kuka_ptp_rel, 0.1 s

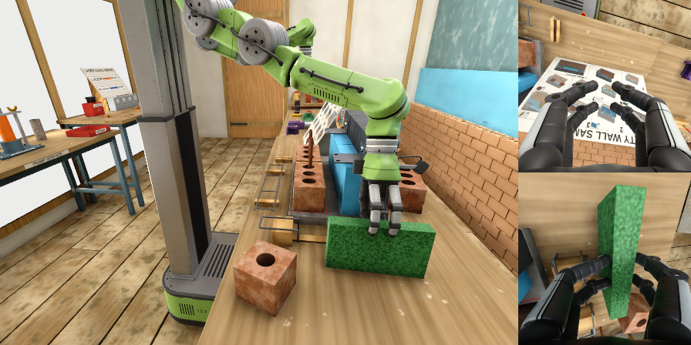R joints 21 33 20 19 141 80 -128, 576 -459 844, 0 -27 -96, 0 -96 27, 31, tips 18 2 143, 18 49 146, -18 48 146, -18 2 139. L joints 28 -27 83 58 63 -151 -43, 415 375 1049, 0 0 -100, -21 98 0, 19, tips 18 17 146, 18 -17 147, -18 -17 147, -18 17 146. Torso joints 837. Base. Camera 411 -947 1167, -16 90 -40, 99 16 -3

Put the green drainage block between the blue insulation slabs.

R: PTP_REL {A1 0.01, A2 -1.56, A3 2.41, A4 0.53, A5 -0.47, A6 1.66, A7 -1.03}
R: GRIP(15.8)
R: SET_thumb({thumb_x 0.0, thumb_y 0.2, thumb_z -1.7})
R: SET_index({index_x 0.0, index_y 3.0, index_z 0.0})
R: SET_middle({middle_x 0.0, middle_y 2.1, middle_z 0.3})
R: SET_ring({ring_x 0.0, ring_y -1.1, ring_z 0.4})
L: GRIP(18.9)
